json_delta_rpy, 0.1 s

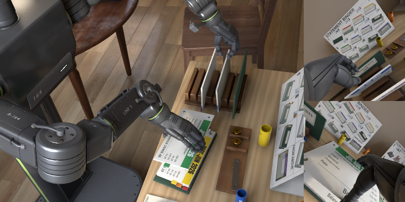R 494 67 100, 6 3 -100, 100 7 6, 81, tips 12 -20 98, 18 96 101, 3 94 102, -10 94 100, -24 88 86. L 507 370 188, -6 -3 -100, -98 -17 7, 13, tips 12 -27 104, 19 -53 105, 5 -52 105, -8 -34 55, -18 -33 50. Base. Camera 778 -466 915, -39 57 -72, 88 46 -12

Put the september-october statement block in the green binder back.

{"right": {"position": {"x": 0.0, "y": 0.9, "z": -9.3}, "rotation": {"roll": 0.0, "pitch": 0.2, "yaw": 0.0}}, "left": {"position": {"x": -0.4, "y": 2.2, "z": -11.6}, "rotation": {"roll": 0.2, "pitch": 0.0, "yaw": 0.0}}}
